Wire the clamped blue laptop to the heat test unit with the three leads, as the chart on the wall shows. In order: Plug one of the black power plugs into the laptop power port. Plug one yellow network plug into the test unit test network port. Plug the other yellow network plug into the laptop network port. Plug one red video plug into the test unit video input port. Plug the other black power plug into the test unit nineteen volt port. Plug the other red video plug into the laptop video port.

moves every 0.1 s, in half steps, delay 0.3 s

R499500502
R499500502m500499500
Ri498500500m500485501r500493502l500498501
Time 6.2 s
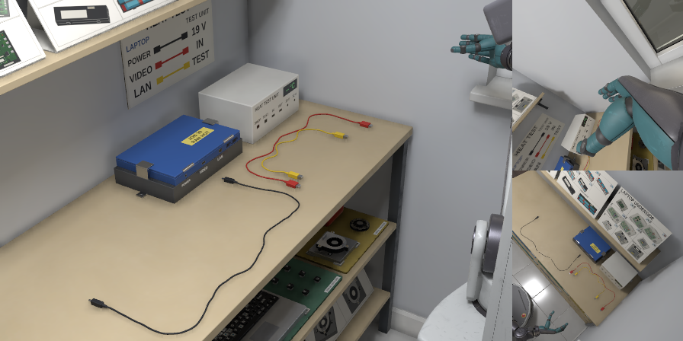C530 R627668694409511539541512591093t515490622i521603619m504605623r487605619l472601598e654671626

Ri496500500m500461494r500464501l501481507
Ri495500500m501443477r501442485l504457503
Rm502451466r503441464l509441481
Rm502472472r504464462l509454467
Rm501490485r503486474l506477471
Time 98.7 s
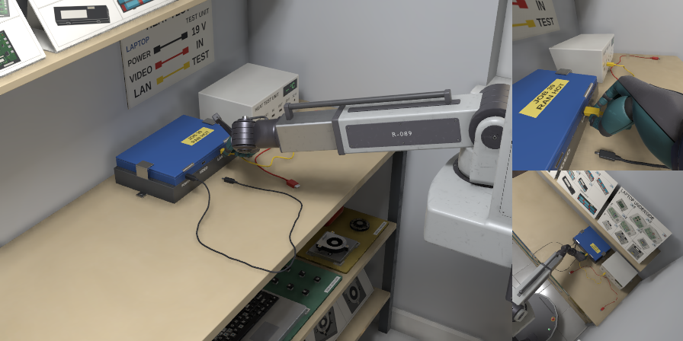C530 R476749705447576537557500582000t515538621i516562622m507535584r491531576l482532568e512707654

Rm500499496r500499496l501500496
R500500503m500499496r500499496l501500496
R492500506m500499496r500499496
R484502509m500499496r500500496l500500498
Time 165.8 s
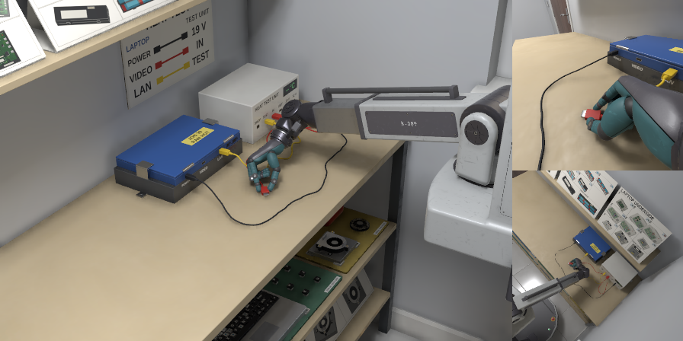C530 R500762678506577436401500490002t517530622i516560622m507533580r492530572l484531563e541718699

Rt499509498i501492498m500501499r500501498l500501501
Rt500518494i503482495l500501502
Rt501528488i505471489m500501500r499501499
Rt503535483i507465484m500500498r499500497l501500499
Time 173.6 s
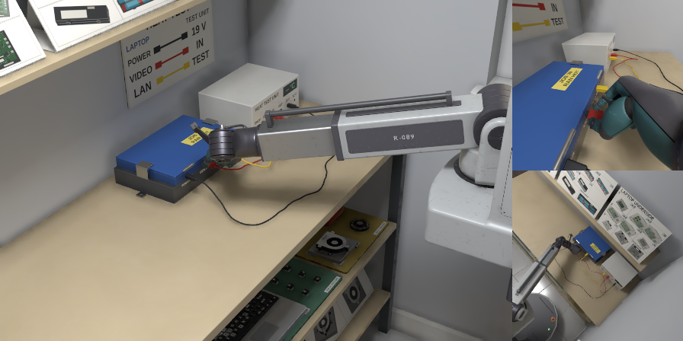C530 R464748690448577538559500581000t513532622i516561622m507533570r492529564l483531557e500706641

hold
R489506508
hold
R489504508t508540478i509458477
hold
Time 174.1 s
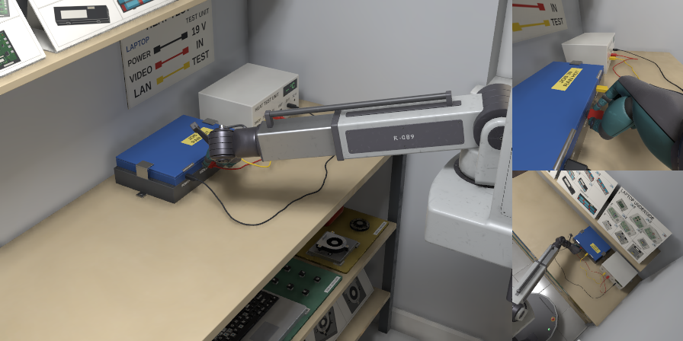C530 R464747690448577538559500581000t513532622i516561622m507533570r492529564l483531557e499706641

hold
hold
hold
R489504508
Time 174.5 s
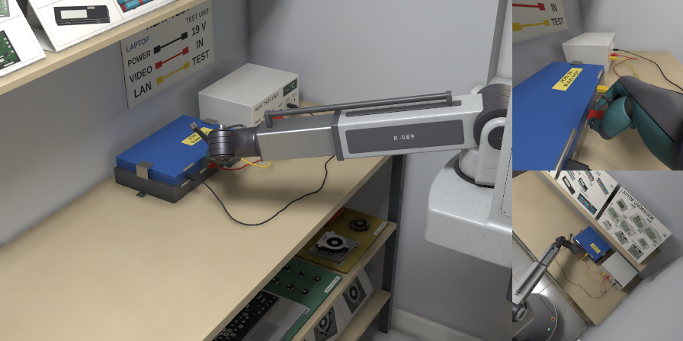C530 R464747690448577538559500581000t512533621i516561622m507533570r492529564l483531557e499706642

hold
R489504508
R487506510
hold
R489504508
hold
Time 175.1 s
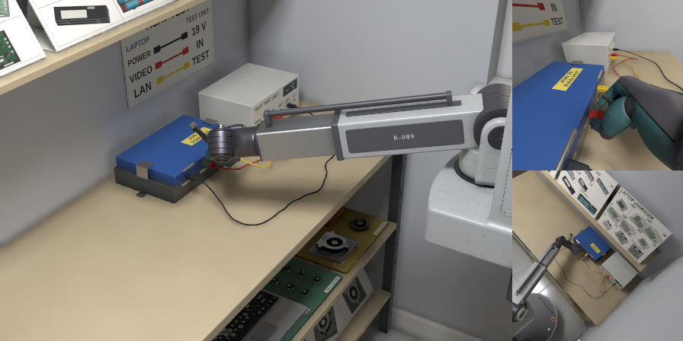C530 R464747690448577537559500581000t511533621i516562622m507533570r492529564l483531557e499706642

hold
hold
R489504508499502496500
R486502508494508489500
R486502508493512488500
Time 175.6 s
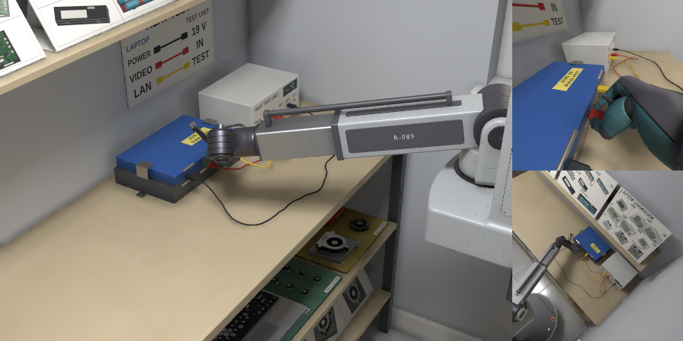C530 R463747690448577537559500581000t511533621i516562622m507533570r492529564l483531557e499706642

R489502506495512494500
R491504504501510502500
R491508504508504511500
R494510505512498519500
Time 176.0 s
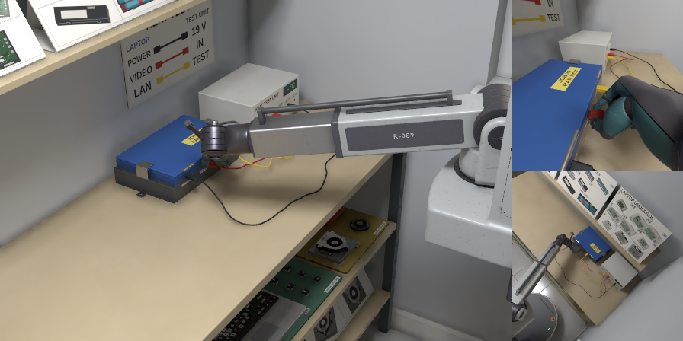C530 R463747690455581537564500577000t510534621i516562622m507533570r492529564l483531557e494704643

R496512508513490520500t511536480
R493510510507490510500
R488504511498494494500
R487502510494498489500
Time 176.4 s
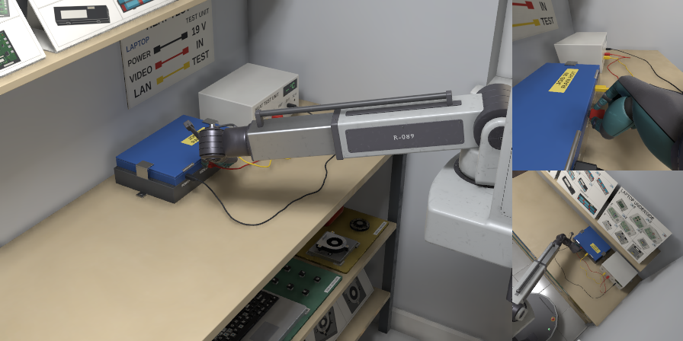C530 R463747690451576542567501575000t509535620i516564622m507533570r492529564l483531557e495706641

hold
R489504508499498498500
hold
hold
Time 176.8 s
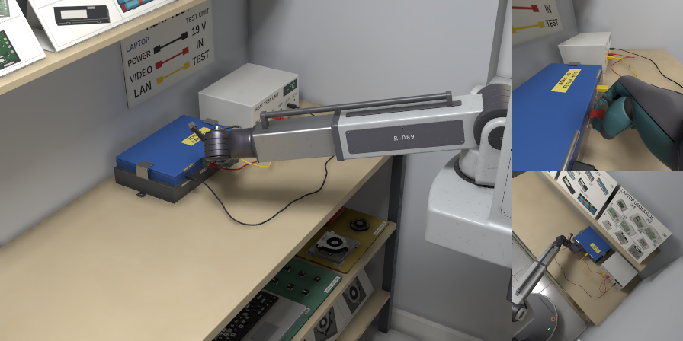C530 R463747690449576540563501577000t508535620i516564622m507533570r492529564l483531557e496706641

R490506507500498503500
R492508509497496510500
R492508509495494514500
R492508509494494515500
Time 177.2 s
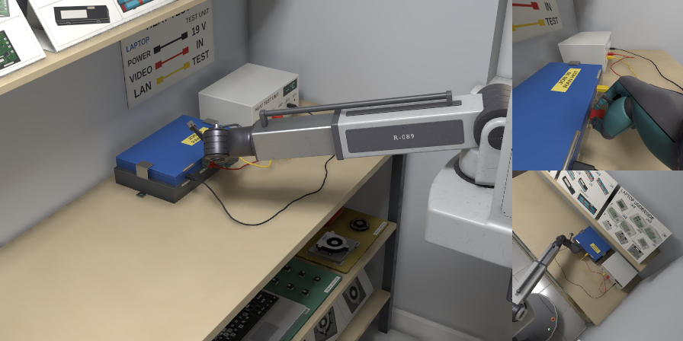C530 R463747690450577540563501577000t508535620i516564622m507533570r492529564l483531557e496706642

R492508509494494515500
R490508507496496515500
R489508506498498511500
hold
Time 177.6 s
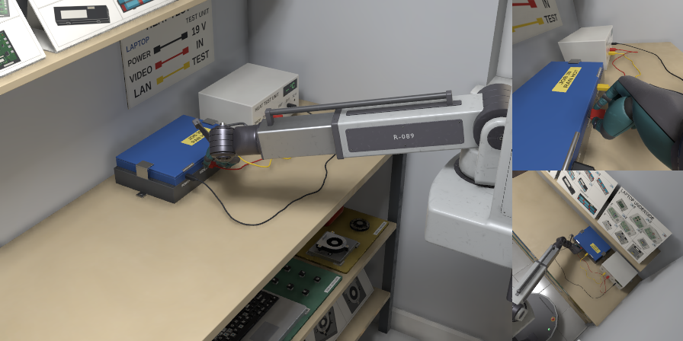C530 R463747690443574536561509579000t507536620i516564622m507533570r492529564l483531557e500705643

hold
hold
R495502504502498496500
R492504503504496492500t515534482i509457479
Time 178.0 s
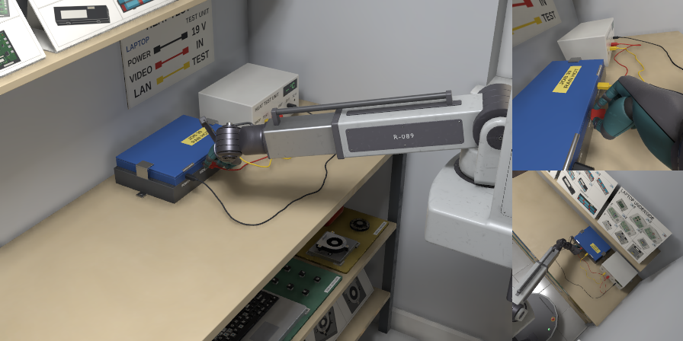C530 R463748691437570534559515579000t506536620i516564622m507533570r492529564l483531557e503706644

R491504502507496490500t514533482i508458479
R493502500508496487500t514533483i508459480
R494502502508496487500
R494500502508498487500
Rt512532483i508460481
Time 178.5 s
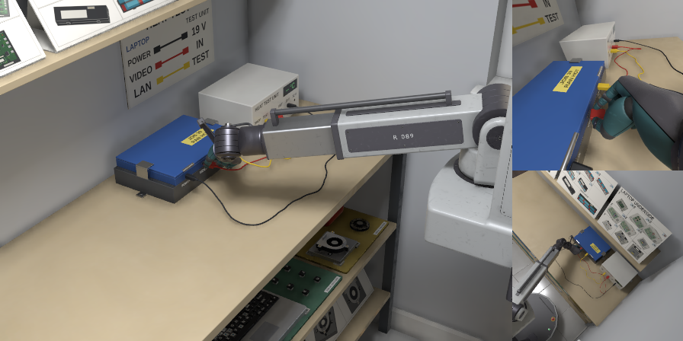C530 R463748690440572535558510581000t508536620i516564622m507533570r492529564l483531557e503706643

R494502502
R495504504502498499500
hold
hold
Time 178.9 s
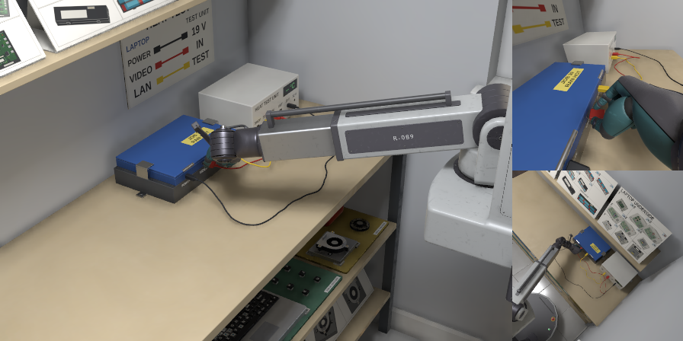C530 R463747690446575537558501582000t509535620i516564622m507533570r492529564l483531557e500706642

R492504503t511534482i509458480
R490504503
R487504502
R487504500
R487504500
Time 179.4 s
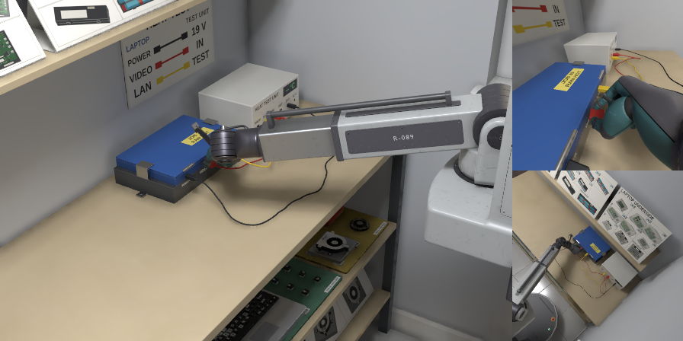C530 R463748690446575537557501582000t510535620i516564622m507533570r492529564l483531557e500707642

R486504501
hold
hold
Rt511531484i509455479
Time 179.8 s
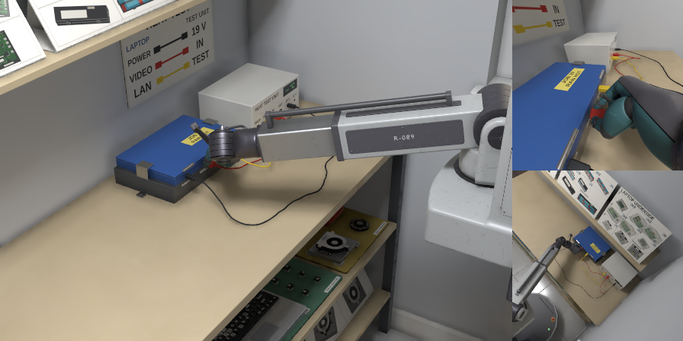C530 R463747690446575538558500582000t509537620i515565623m507533570r492529564l483531557e500707641

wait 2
R498502501
hold
R500502503
R501502502
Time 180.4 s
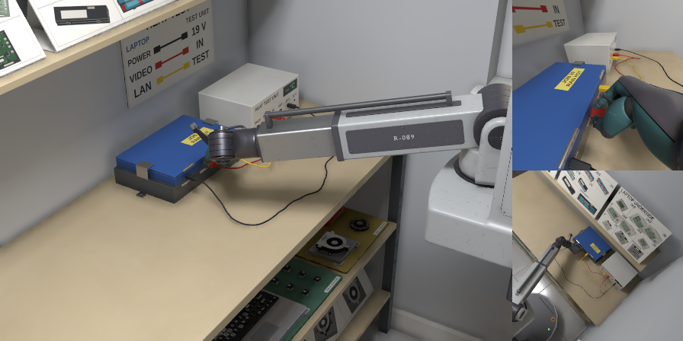C530 R463747690446575538558500582000t509538620i515566623m507533570r492529564l483531557e499707641

Rt510531483i509455478
hold
hold
R500500503t508525488i507462485m500500499l501500500
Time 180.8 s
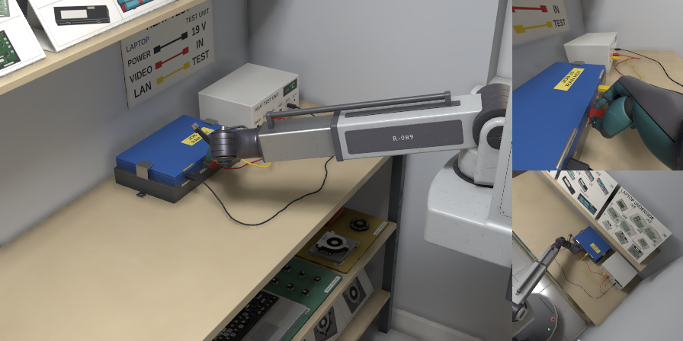C530 R463748690446575537557500582000t510537620i516565623m507533570r492529564l483531557e501707641

R501500504t506517493i504470490
Rt506513496i504476493
R500502503t505512496i502481495
R502504503504498505500t506509498i499490497
R506506501506496511500t505507498i498493498
R508508501507494512500t505507498i499495498m500500501l501500501
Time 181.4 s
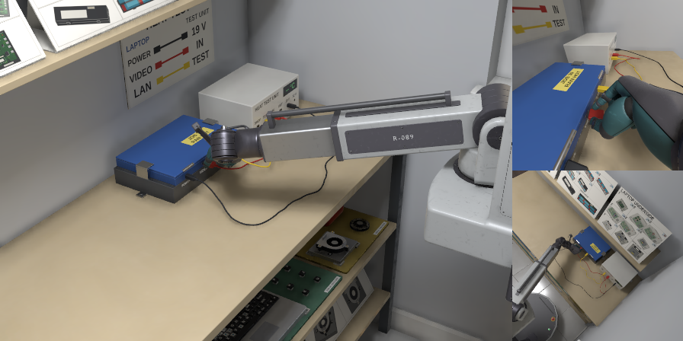C530 R464747690446575537557500582000t511535621i519557622m507533570r492529564l483531556e501706641

R510506500507494510500t505507498i500496499m500500502l501500502
R511506502508494511500t502506498i500497499m500500504r499500501l501500504
R510504500507494512500t501501500i500499500m500501505r499500503l501500505
Rt501502500i500498499m500501505r500500503
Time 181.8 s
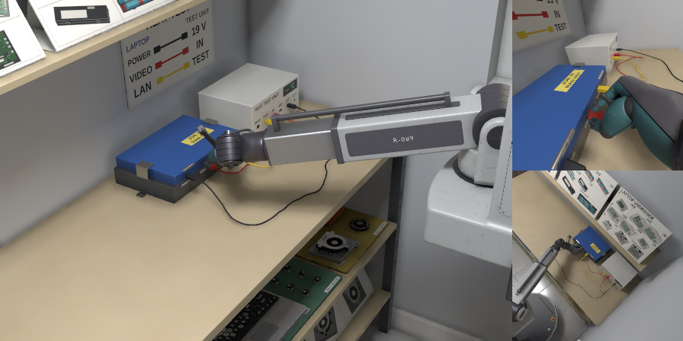C530 R464748690440570539555501584000t512533622i517556621m507533570r492529564l483531556e505709640

Rt500498502i500499500m499504513r499502511l499502512
Rt500501502
Rt500502501
R503500500t500498500i499507501l500501502
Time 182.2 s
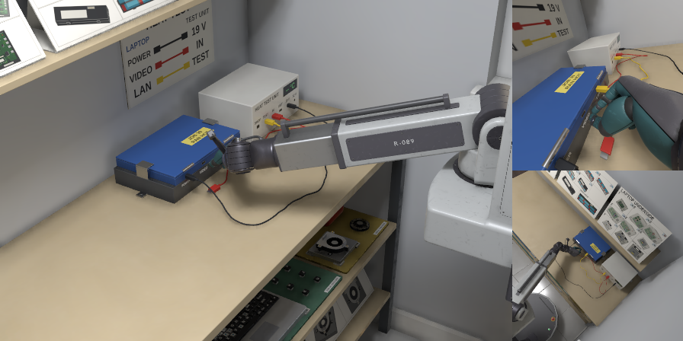C530 R466748689434564539552500586000t515539620i517552620m507533575r492529568l483531560e510712639

R512496489500496500500t500494500i498510502l501500501
R517492482499492498500t500491500i498511502
R516494488498482494500t500489500i499511501
R511496494496472491500t500489500i499511501
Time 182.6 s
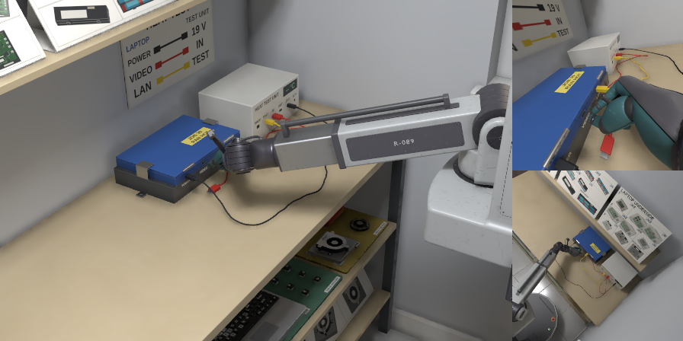C530 R466748689434564539552500586000t515539622i517554621m506537586r491531578l481532570e510712639

R510498497494466489500t500491500
R509498496496464491500i500505500
R508500494497464490500i500502500
R506504495499464488500
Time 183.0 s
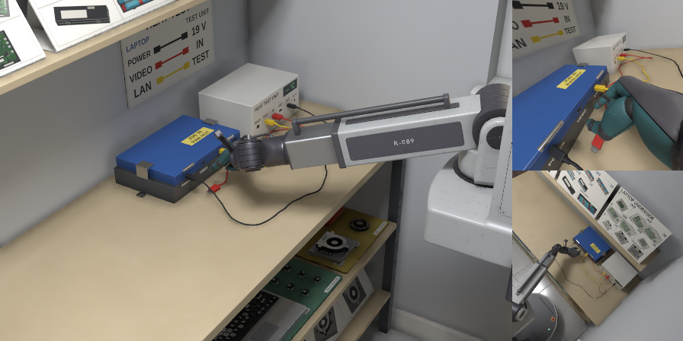C530 R469747686432567530540500592011t515527622i515569623m506537586r491531578l482532570e518710639

R505506496499466488500
R502508496499466488500
R500510497499464488500
R497512500499464488500
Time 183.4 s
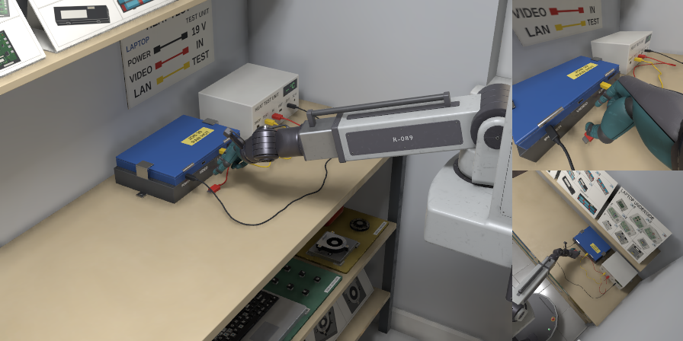C530 R471748684433573510514500599019t515521622i515573623m506537587r491531578l482532570e526707644

R496512501502464489500
R496512501502464489500
R495512504503466490500
R495512504504464489500
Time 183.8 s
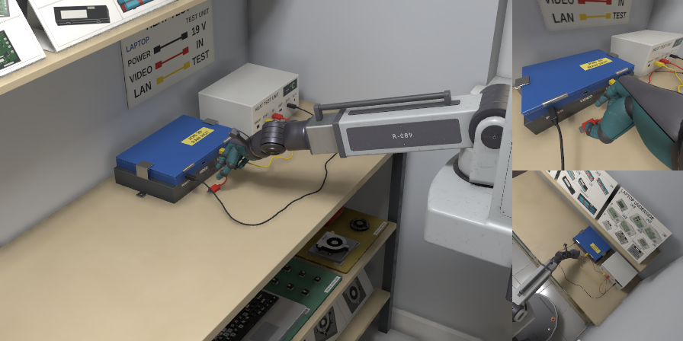C530 R471750682439579492488500599019t515521622i515573623m506537587r491531578l482532570e530706650

R495512504504464489500
R496512501504464489500
R497514502506464491500
R495514504506468491500
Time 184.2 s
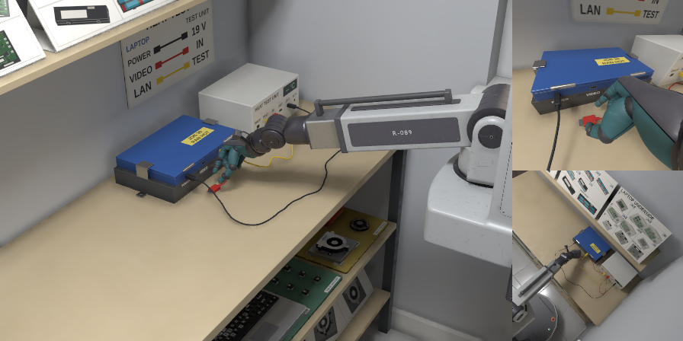C530 R470753681449584480462500593019t515521622i515573623m506537587r491531578l482532570e531706657

R495518504505474494500
R494522502505482496500
R497528502
R498528504499498498500
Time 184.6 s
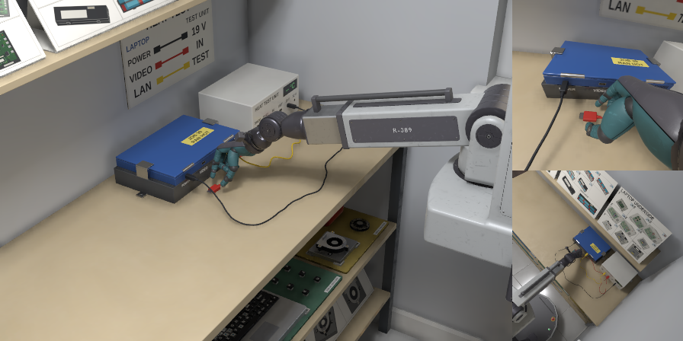C530 R470756681462588471440500580019t515521622i515573623m506537587r491531578l482532570e530707664

R498516504
hold
hold
R495504504t500503500i500495500
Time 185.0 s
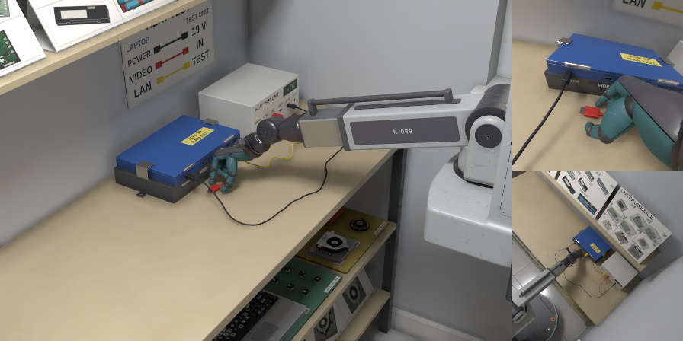C530 R469761682466589470434500575019t515521622i515573623m506537587r491531578l482532570e528711667

R492504506t499506500i500492500
Rt499506500
Rt499505500
Rt498505500i500499500
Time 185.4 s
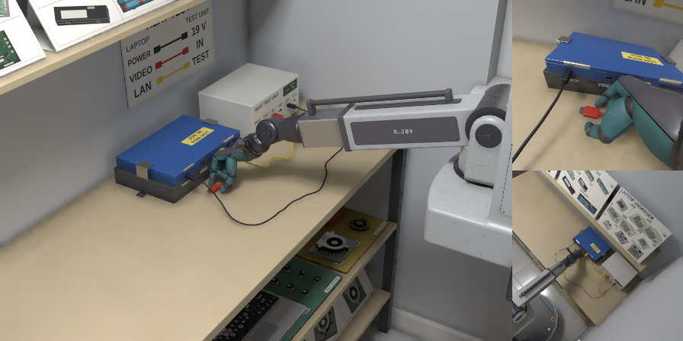C530 R469762682466589469434500575017t516521622i515570623m506537587r491531578l482532570e528711667

Rt499503499i501497500
Rt499508498i501492499m500498497r501499496l501500498
Rt499508498m501498496l502499496
Rt498500500i500499500m500500501r500500501l500501501
Rt499504499i501496499m500500501r499500500l500501501
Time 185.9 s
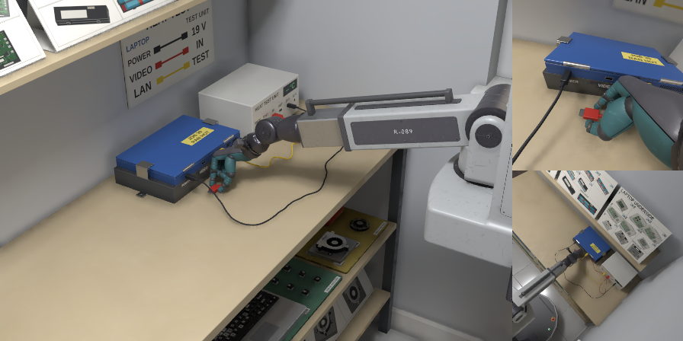C530 R468762682466589469434501575010t517526622i515565623m506537586r491531578l482532570e527712667

R500502500t499505499i501495499m500499497r500499497l500500499
R505504494498498504500t499506499l501499496
R509504486493498508500m500498496r500499496
R514504479488498514500i501493498m500499496r500499496l501500496
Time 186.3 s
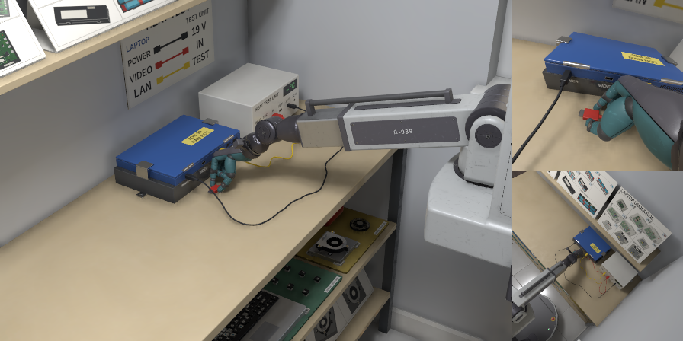C530 R468762682466589469434500575006t517528622i516562622m506536585r491531577l482532569e527712667

R519506476483496518500t499503499m500499496r500499496l501500497
R521506474480496520500i501493499m500499496r500499496
R516506475483496520500
R514506479485496516500
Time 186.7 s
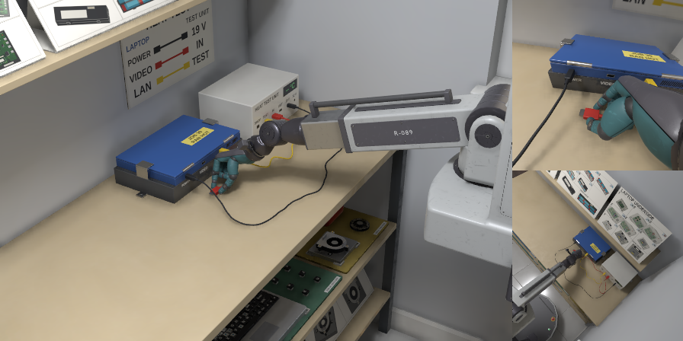C530 R470762679461585465433500574003t517530621i516563622m506534580r492529573l482531564e531713667

R512504486487498512500
R507504492493498508500
R502502496
hold
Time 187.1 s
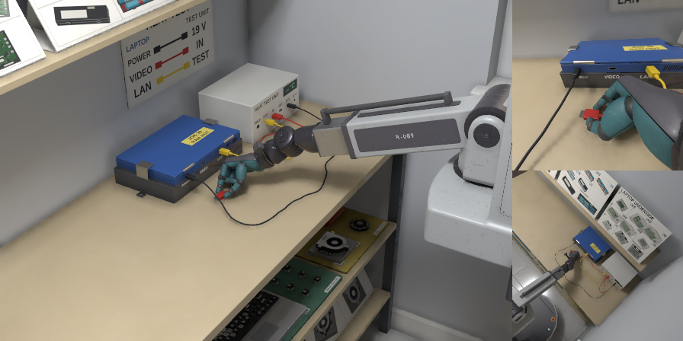C530 R473762673451574454431500572003t517529621i516562622m506533576r492529570l483531562e539719667

hold
Rt499507498i501492498r500501498
Rt500516495i502484495l501500500
Rt501524491i504475491m500500498r500500497l501500499
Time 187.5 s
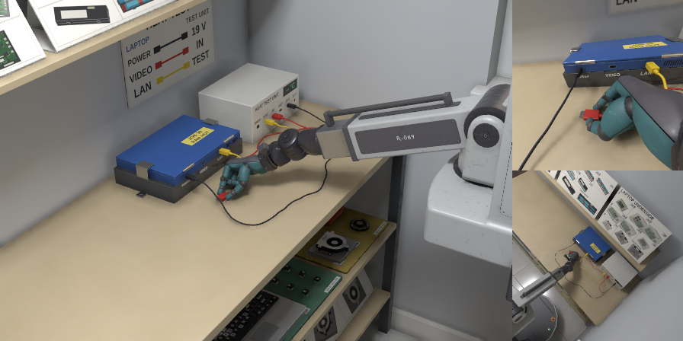C530 R474762672449571451430499572003t517529621i516561622m506533576r492529570l483531562e540720667

R498500501t501525490i504475491m501500497r500500496l501500498
R500488503498504501500t501526489i504475490m501500496l501500497
R504478505498510501500t501523491i504478492m500500496r500500496
R505476504499520498500t501515496i500486496m500500496r500500496l500500498
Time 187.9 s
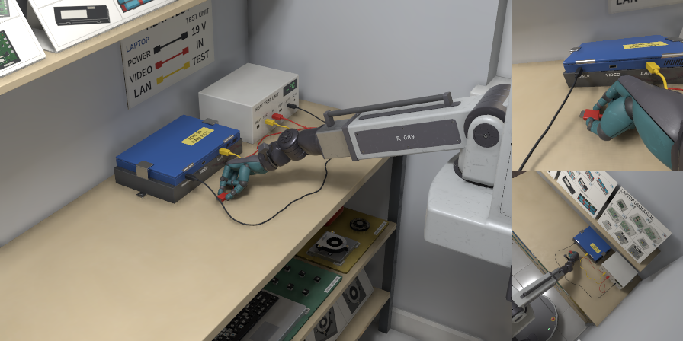C530 R474762672449571451430499571002t517529621i516560622m506533575r492529568l483531561e540720667

R504482502500530500500t502512496i502489497
R502484503500536500500i502489497
R502484503500538500500t502514496i502488497
R502484503500538500500t501513496
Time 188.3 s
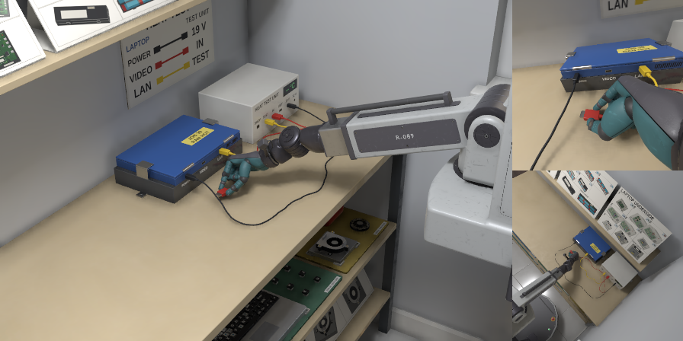C530 R475758673445571456438500579002t516529622i516560622m507533570r492529565l483531557e542717664

R501486504500536500500t501516495i502483495
R500486507500536500500t502520493i503482494
R502486509500538500500t502517494i503485496
R500484510501540502500t502520492i503482494
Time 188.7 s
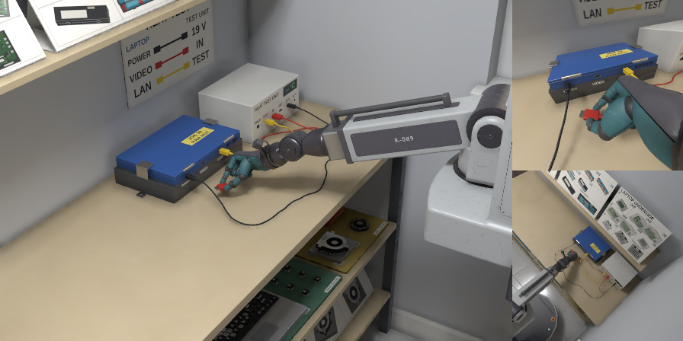C530 R475755673435571473462500592002t516529622i516560622m507533570r492529564l483531557e542713654

R498484511501540502500t503523491i503479493
R498486511500540500500t503525490i503477491
R497490512500540500500t503526489i502475490
R495492514500540500500t504526489i499474490
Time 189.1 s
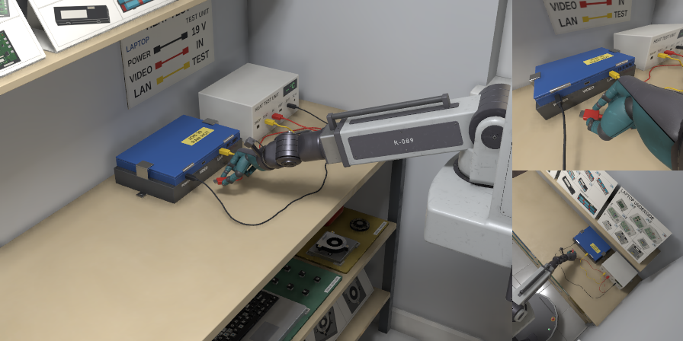C530 R475752675430571492489500599002t516529622i517560622m507533570r492529564l483531557e539711645

R494492515500538500500t505526489i502475490
R492494513500538500500
R492498513500540500500
R491498514500540500500
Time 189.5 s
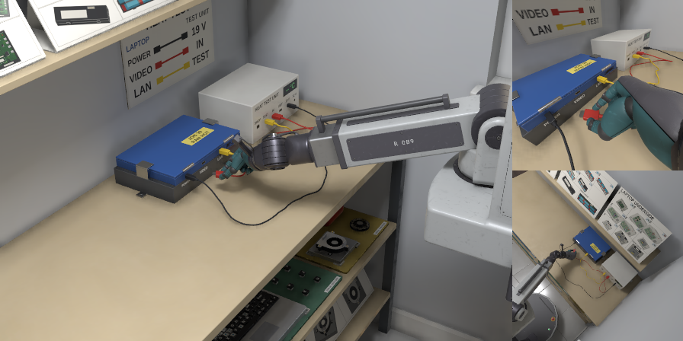C530 R475749679431571513518500598002t516529622i518559622m507533570r492529564l483531557e531709639

R489498516500538500500
R488500514500536500500
R488500511499534498500t501522491i503481493
R489500516499526498500t500514495i502489497l501500500
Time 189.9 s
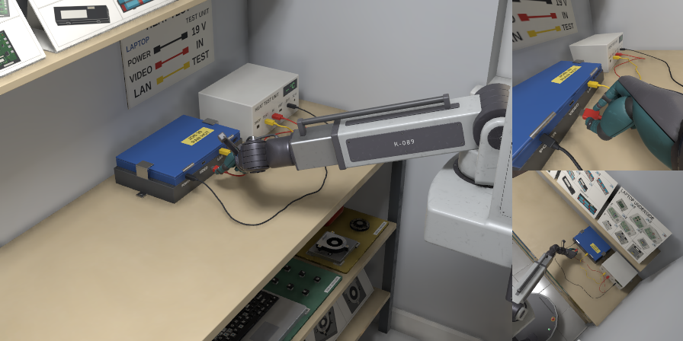C530 R473748682437570533546499589002t519529622i516559622m507533570r492529564l483531557e520709635

R487502520500514500500t500512496i502491498
R490502517
Rt499511497i501489497
hold
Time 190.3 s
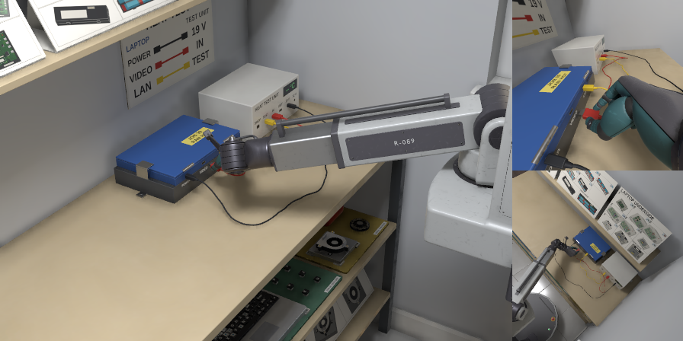C530 R471748685446571545564499577002t519530622i516561622m507533570r492529564l483531556e507709635

R500500503
hold
R495500504500498500500
R491500504500494500500
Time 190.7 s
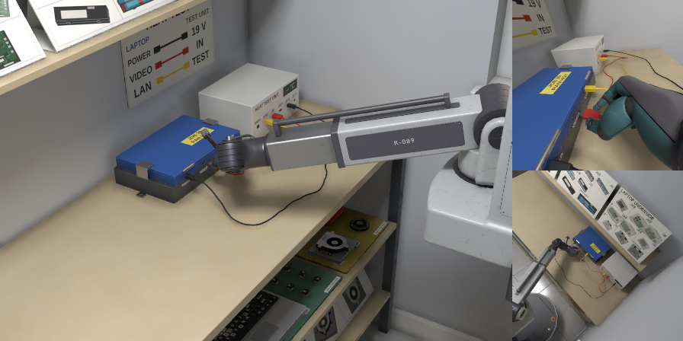C530 R470748686446571546565499576002t518529622i516561622m507533570r492529564l483531556e505709636

R490500507500492500500
R490502507
hold
R497500502
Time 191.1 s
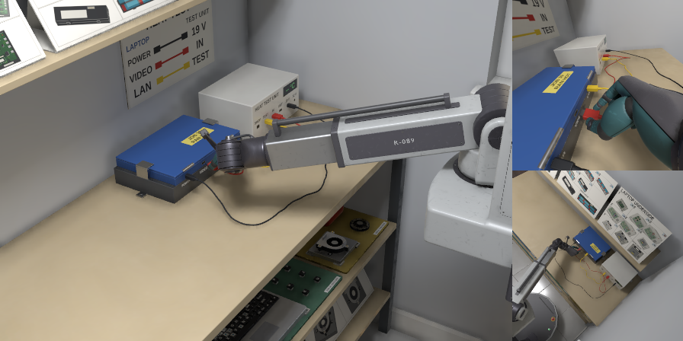C530 R469748687445571545562499578002t517529622i516560622m507533570r492529564l483531556e505710636

hold
hold
R498500504
R496500505
R495500506
